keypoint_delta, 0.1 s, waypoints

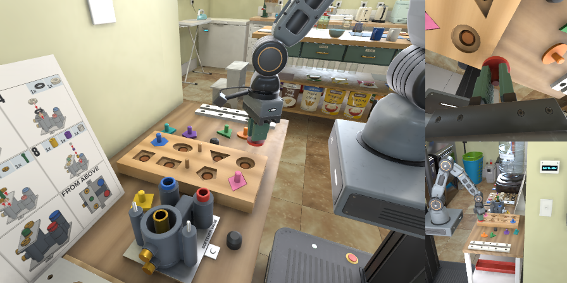R 118 290 493, 0 100 1, -29 -1 96, 13. Base. Camera 380, 1 54 84, 100 -2 0

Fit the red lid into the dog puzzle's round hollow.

R470514451496500510504500486 B500500500
